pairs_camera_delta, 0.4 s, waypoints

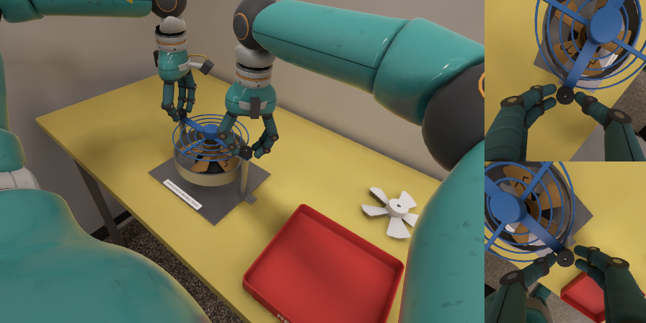R 8 -27 539, -6 73 68, 99 -5 14, 26, tips 0 -22 146, 12 21 147, -12 22 146. L -147 -121 626, -6 73 69, -28 65 -71, 27, tips 0 23 145, 12 -21 146, -12 -21 147. Base. Camera 488, 7 -73 -68

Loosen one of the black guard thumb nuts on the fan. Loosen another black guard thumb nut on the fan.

R: position x=+0 y=-1 z=+0 grip=-7 thumb thumb_x=+0 thumb_y=+1 thumb_z=+0 index index_x=+0 index_y=-9 index_z=+0 middle middle_x=+0 middle_y=-6 middle_z=+1 | L: position x=+1 y=+0 z=+0 grip=-7 thumb thumb_x=+0 thumb_y=-1 thumb_z=+0 index index_x=+0 index_y=+7 index_z=+0 middle middle_x=+0 middle_y=+8 middle_z=+0 | base forward=+0 left=+0 turn_left=+0.0
